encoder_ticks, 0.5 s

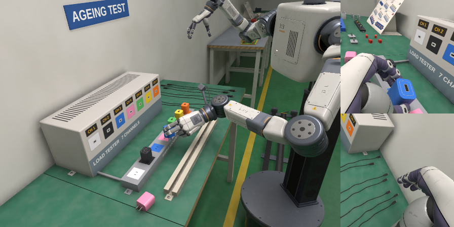R joints -27 67 69 123 83 -98 12, 356 -485 344, 0 0 -100, 100 0 0, 96, tips 15 -12 123, 21 106 124, 4 106 125, -13 107 122, -28 104 102. L joints 44 30 -74 101 -19 -73 140, 637 84 103, 68 -41 -60, -64 -73 -24, 34, tips 15 -22 124, 23 -71 125, 6 -72 125, -10 -42 56, -22 -42 51. Torso joints 721. Base. Camera 725 856 608, -10 -87 -49, -99 16 -7
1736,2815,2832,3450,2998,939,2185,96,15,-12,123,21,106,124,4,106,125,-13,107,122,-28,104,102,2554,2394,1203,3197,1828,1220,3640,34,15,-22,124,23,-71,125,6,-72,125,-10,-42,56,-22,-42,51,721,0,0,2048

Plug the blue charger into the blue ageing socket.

1736,2815,2832,3450,2998,939,2184,96,15,-12,123,21,106,124,4,106,125,-13,107,122,-28,104,102,2543,2326,1283,3068,1833,1229,3804,20,18,-53,114,21,-55,121,5,-58,120,-10,-42,56,-21,-41,52,722,0,0,2048
